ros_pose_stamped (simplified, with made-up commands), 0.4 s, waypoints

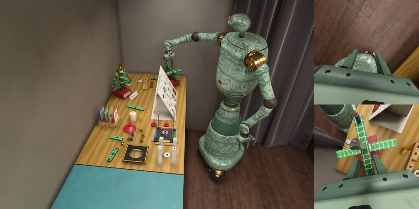R 417 -538 978, -8 34 -94, 97 25 1, 41. L 25 339 578, -5 19 -98, 100 2 -5, 54. Base. Camera 1061 1495 1954, -20 -80 -56, -97 24 0
right_pose: {position: {x: 0.4174, y: -0.5384, z: 0.9783}, orientation: {x: -0.601, y: -0.779, z: -0.114, w: 0.136}}
right_gripper: {position: 0.0407}
left_pose: {position: {x: 0.0247, y: 0.3391, z: 0.5777}, orientation: {x: -0.699, y: -0.708, z: -0.052, w: 0.085}}
left_gripper: {position: 0.0538}
base: {forward: 0.0000, left: 0.0000, turn_left: 0.000}

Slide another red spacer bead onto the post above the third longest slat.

right_pose: {position: {x: 0.4121, y: -0.5384, z: 1.1357}, orientation: {x: -0.601, y: -0.780, z: -0.113, w: 0.137}}
left_pose: {position: {x: 0.0246, y: 0.3391, z: 0.5777}, orientation: {x: -0.699, y: -0.708, z: -0.052, w: 0.085}}
base: {forward: 0.0001, left: -0.0001, turn_left: 0.000}
